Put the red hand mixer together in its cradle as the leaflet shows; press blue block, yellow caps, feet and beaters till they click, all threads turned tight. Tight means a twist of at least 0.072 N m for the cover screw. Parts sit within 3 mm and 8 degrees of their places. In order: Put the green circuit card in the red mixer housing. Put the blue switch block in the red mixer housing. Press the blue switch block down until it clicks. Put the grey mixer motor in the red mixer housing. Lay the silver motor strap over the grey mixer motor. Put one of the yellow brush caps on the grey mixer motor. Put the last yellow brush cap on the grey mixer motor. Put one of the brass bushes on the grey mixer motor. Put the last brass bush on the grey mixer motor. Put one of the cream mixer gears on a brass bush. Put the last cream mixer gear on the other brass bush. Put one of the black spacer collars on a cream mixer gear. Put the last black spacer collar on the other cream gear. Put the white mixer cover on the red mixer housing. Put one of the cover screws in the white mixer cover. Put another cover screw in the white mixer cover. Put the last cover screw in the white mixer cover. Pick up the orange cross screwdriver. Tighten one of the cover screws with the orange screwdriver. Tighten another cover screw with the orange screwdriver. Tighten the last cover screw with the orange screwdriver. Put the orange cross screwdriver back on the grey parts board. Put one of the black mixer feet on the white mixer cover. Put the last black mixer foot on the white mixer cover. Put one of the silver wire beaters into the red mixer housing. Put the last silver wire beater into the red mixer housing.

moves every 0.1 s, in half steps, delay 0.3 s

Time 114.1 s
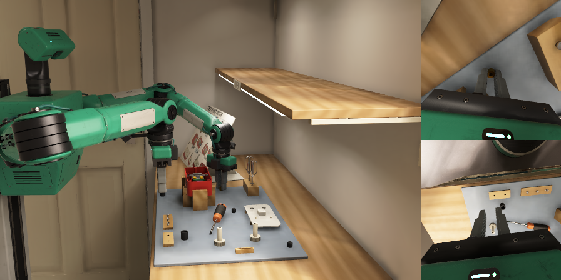C512 R463601555500600500482500598020e413546477 L507639679500600500577500436014e445558743

L498432501e494466502
L498408501e493458500
L496404501500502500500e491460501
L489418495500510500500e493468500
L479438488500524500500e494476499
L465460478500542500500e496486501
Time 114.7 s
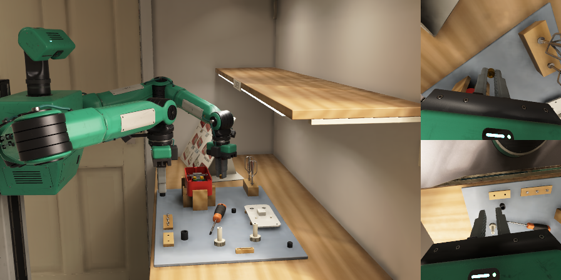C512 R462601555500600500482500598020e413546477 L507622679500600500576500435014e443549744

L452470468498558501500e497488500
L443484465500568503500
L443492465500568500500
L451504469500560500500
L460514475498548501500
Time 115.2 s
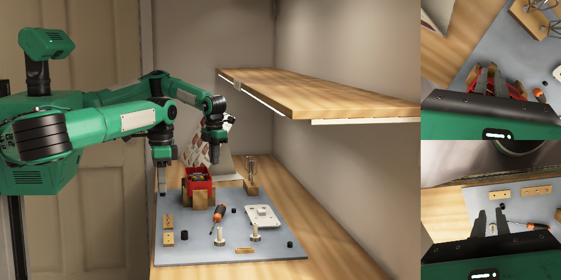C512 R462601555500600500482500598020e413546477 L498612672500600500543500410014e441544745

L476530487498526501500
L490540497500508500500
L497528502
L498508501
hold
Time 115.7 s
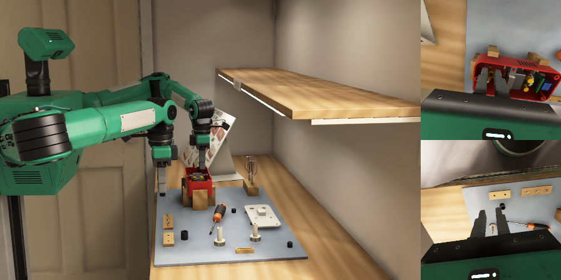C512 R463601555500600500482500598020e413546477 L489618667500600500509500400014e442548745

L497498500
hold
L496502501
L493504500
L496506501
L498504501
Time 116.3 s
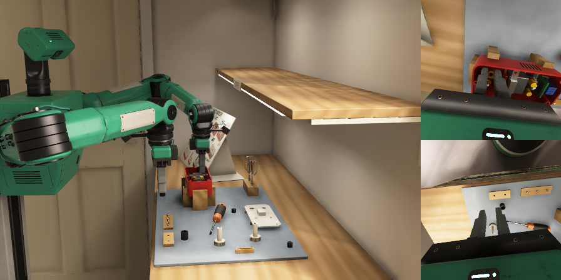C512 R462601555500600500482500598020e413546477 L489619667500600500509500400014e442549745

L500502503
L500502503
L498504501
L497506500
L497508500
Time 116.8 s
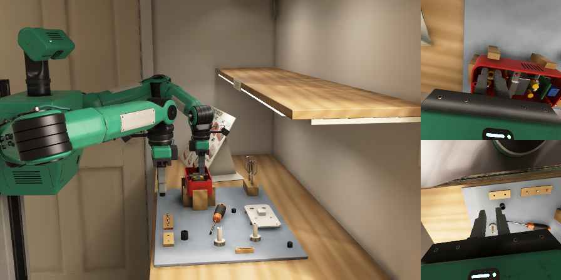C512 R463601555500600500482500598020e413546477 L489621667500600500509500400014e442550745

L498508501e504500495
L498508501
L497508500
L496510501
L498508501
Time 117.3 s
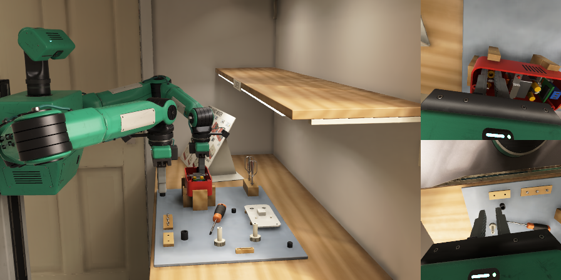C512 R463601555500600500482500598020e413546477 L489623667500600500509500400014e442550745

L498508501
L497508500
L496508501
L498508501
hold
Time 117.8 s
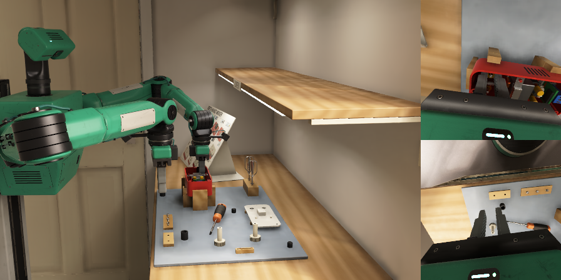C512 R463601555500600500482500598020e413546477 L489626667500600500509500400014e443551745

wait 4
L498500501
hold
hold
R524496503500506500509 L498500501500500500510
R554496503500512500500 L498496501500500500508
R577500504500518500500 L498480501
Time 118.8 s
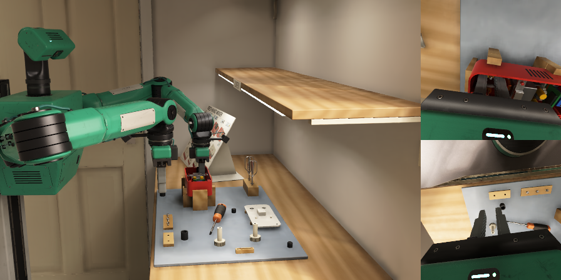C512 R462601555500600500482500598020e413546477 L489627667500600500509500400014e443552745

R590508505500520500500 L498458501
R591518504499522498500e553496540 L498440501
R590526505500520497500e552498542 L497436502
R584538504500518497500 L492438513
R573552502499518498500 L485444528
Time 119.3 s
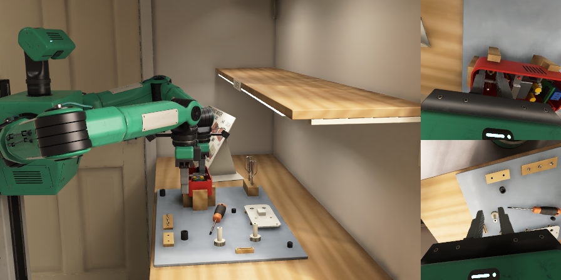C512 R483603556499600500498500600029e424545484 L489620667500600500509500400022e442549745

R556564502500514500500 L474452550e462482539
R538568502500508497500 L465460572e446488556
R521564502500504497500 L457468585e436498562
R507552503499502498500 L453474590e430506564
R500530500 L455482591e426516565
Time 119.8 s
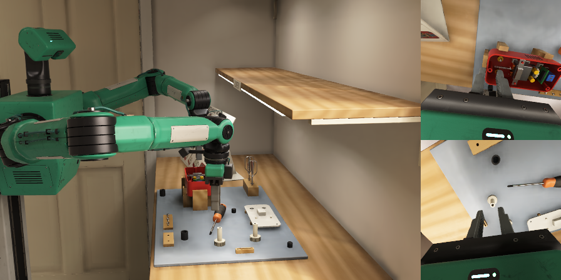C512 R501618556499600500512500599029e435550493 L484606677500600500509500400022e433543754

L454488594e424518559
L454490594
L453492595
L455496591
L457498587
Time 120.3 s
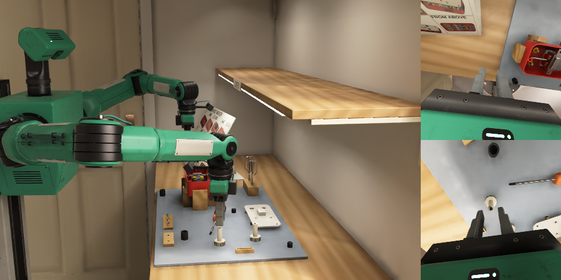C512 R503626557500600500513500599029e436553493 L472601702500600500509500400022e411547772

L463502573
L472502554
L484502529
hold
hold
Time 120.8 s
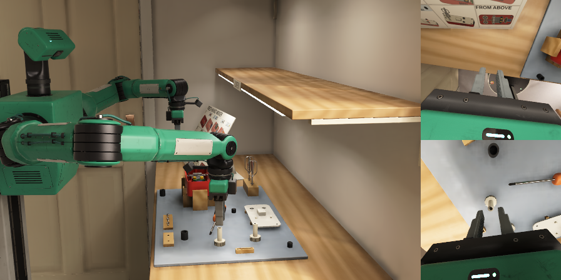C512 R502625557500600500513500599029e436553493 L462601723500600500509500400022e390556782

L499498498
hold
hold
L497496500
R498498497 L496496498
hold
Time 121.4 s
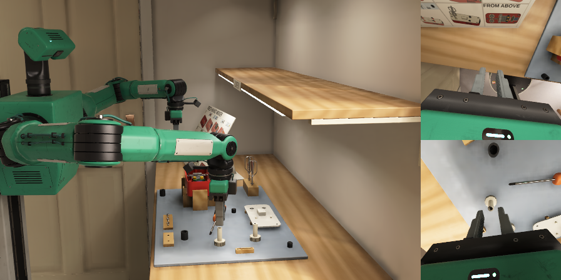C512 R502625557500600500512500599029e436553494 L461602725500600500509500400022e389556782

hold
hold
R496516501
R494532502
R496540501 L499498498
R497536500
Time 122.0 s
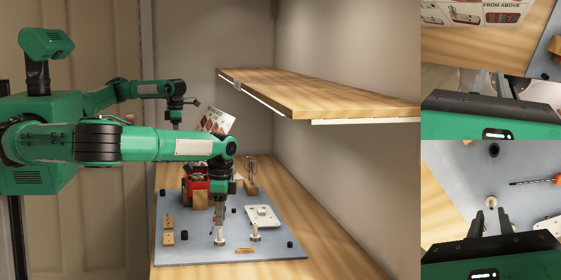C512 R502627557500600500513500599029e436554493 L461602724500600500509500400022e389556782

R499522498
R499506498
hold
R497498500500500500471
hold
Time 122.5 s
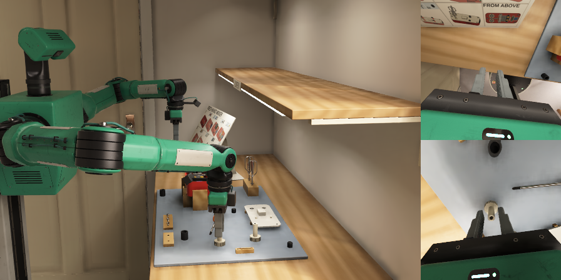C512 R502634557500600500512500599029e437557494 L461601724500600500509500400022e389556782

hold
hold
hold
hold
R496472505
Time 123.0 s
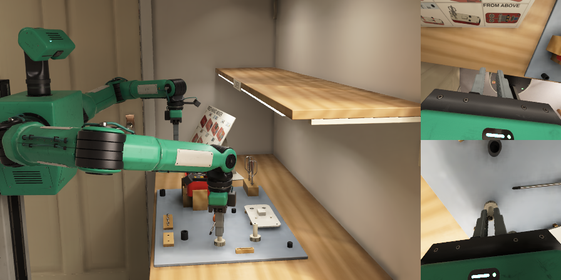C512 R502634557500600500512500599012e437557494 L461602724500600500509500400022e389556782

R495444513
R490430531e508468514
R484434553e515466524
R482440574e523466535
R479450588e531470547
R477458595
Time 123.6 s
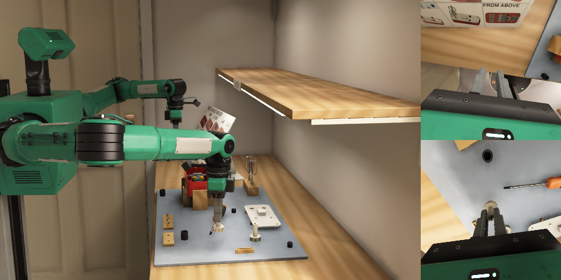C512 R500621564500600500513500599012e438551496 L461601724500600500509500400022e389556782

R475466596503500500500
R475472599
R475476599
R476478598e535480573
R478482599
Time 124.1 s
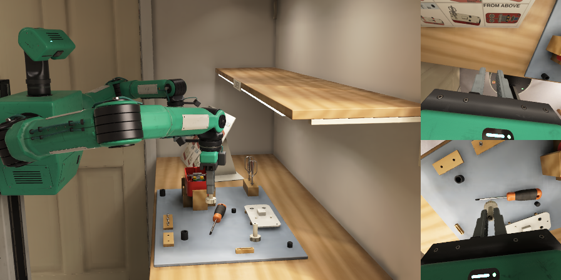C512 R495611589500600500513500599012e447544510 L461602724500600500509500400022e389556782

R474484602
R473486600
R475488599
R475490599e522492585
R473492600e518492590
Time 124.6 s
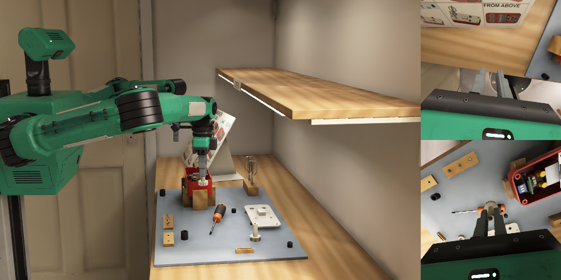C512 R488606619500600500513500599012e455540530 L461602725500600500509500400022e389556782

R473492600e515496593
R475494599501500502500e512502592
R476496598
R476500593
R477502585
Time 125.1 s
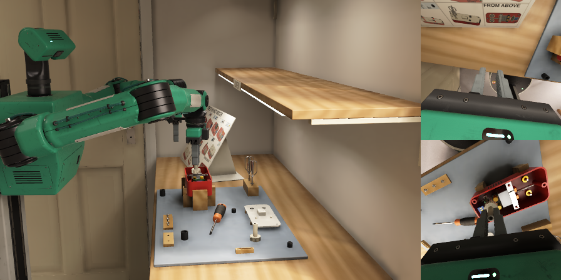C512 R482605647499600499513501599012e460538555 L461601725500600500509500400022e389556782

R483508562
R488512538
R494508516
hold
hold
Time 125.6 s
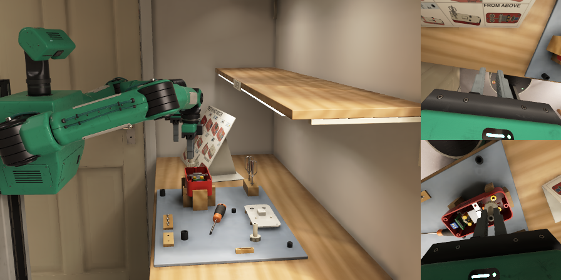C512 R478607664500600500513500599012e460541573 L461602725500600500509500400022e389556782

R496498498
R496500498
R498510497
R498522494
R498528494
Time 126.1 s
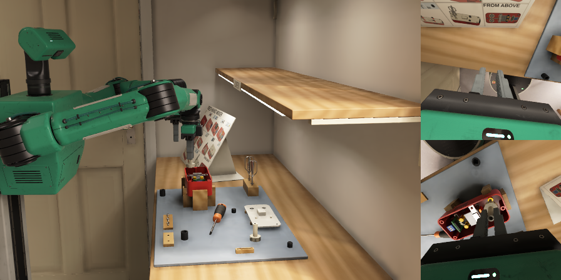C512 R478608665500600500513500599012e460541574 L461602725500600500509500400022e389556782

R499526496
R499516498
hold
hold
hold
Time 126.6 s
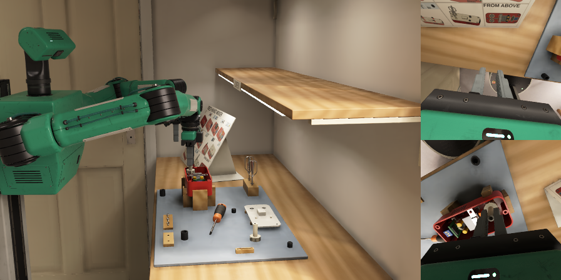C512 R478614664500600500513500599012e461544574 L461602725500600500509500400022e389556782

hold
hold
R499498496
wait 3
R496498498
R494502499
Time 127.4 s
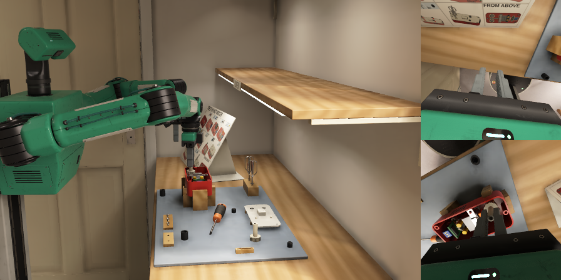C512 R478614664500600500513500599012e461544573 L461602725500600500509500400022e389556782

R496504498
R499504498
R499502498
R499502498
R498504497
R498506497
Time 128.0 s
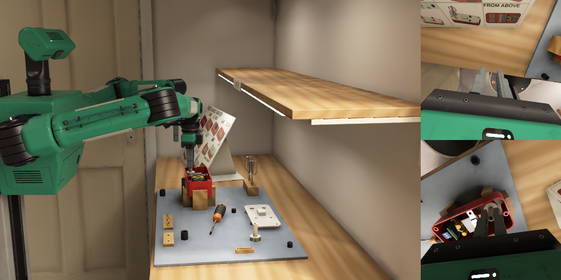C512 R478615664500600500513500599012e461545573 L461602725500600500509500400022e389556782

R498508497
R498510497
R498494497
hold
hold
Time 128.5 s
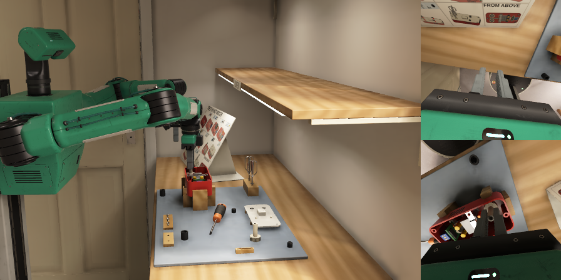C512 R478617664500600500513500599012e461546573 L461602725500600500509500400022e389556782

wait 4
R498500497
R498502497
R498506497
R496510498
R498512497
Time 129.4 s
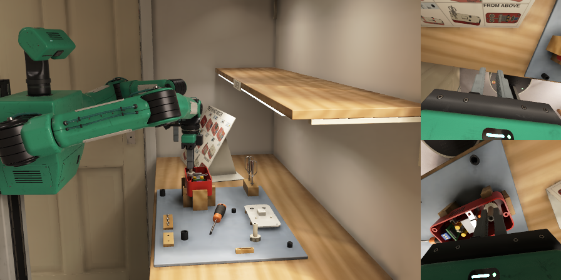C512 R478616664500600500513500599012e461545573 L461602725500600500509500400022e389556782

R498510497
R498508497
R496504498
hold
R498500497
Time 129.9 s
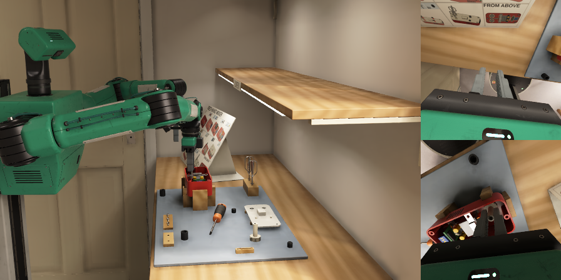C512 R478619664500600500513500599012e461547574 L461602725500600500509500400022e389556782

hold
hold
R498498497
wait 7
R498498497500500500510
R498498497500500500507
R497492500
R497470500
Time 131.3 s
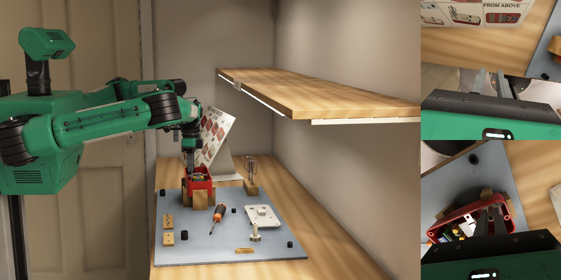C512 R478619664500600500513500599022e461547573 L461602725500600500509500400022e389556782

R498448497
R500444493
R502452486500500500510
R514470465
R527486441
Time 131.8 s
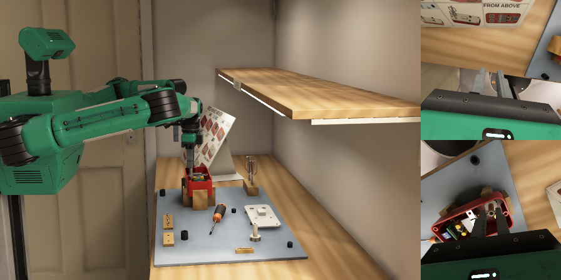C512 R478612664500600500513500599019e461543573 L461602725500600500509500400022e389556782

R538494419
R544496407
R547498400e497500424
R545500401
R545500401499500498500
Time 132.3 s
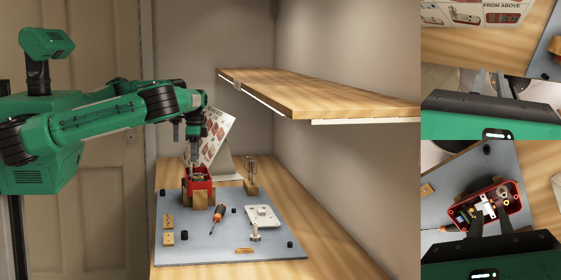C512 R485606650500600500513500599029e461542558 L461602724500600500509500400022e389556782

R545502401
R547504400
R547506400
R547508400e485512442
R547508400e484510447
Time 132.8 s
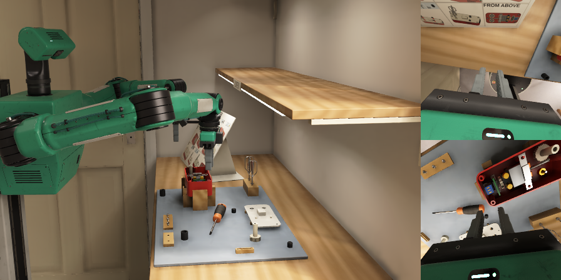C512 R498607624500600500513500599029e458543538 L461602725500600500509500400022e389556782

R545508401e485512452
R545512401500502500500e486516456
R545516401e487518460
R545518401
R545520404499500498500
